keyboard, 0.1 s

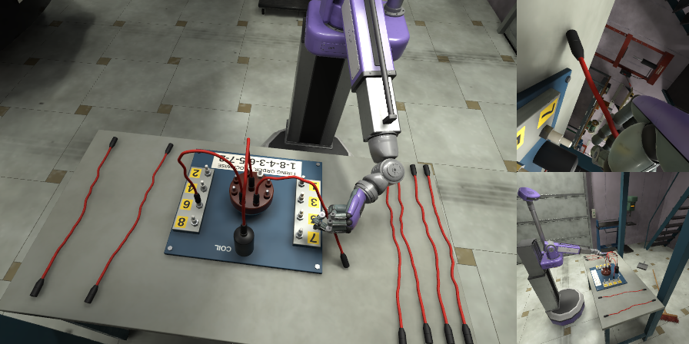R 170 719 347, -96 27 -1, 0 -3 -100, 0, tips 17 44 120, 23 58 122, 6 50 122, -8 30 75, -18 31 67. Base. Camera 823, 2 82 57, 100 -2 0

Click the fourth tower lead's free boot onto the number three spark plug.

> a2 r4 w18 j2 thumb 0 1 0 index -1 1 1 middle 0 -3 0
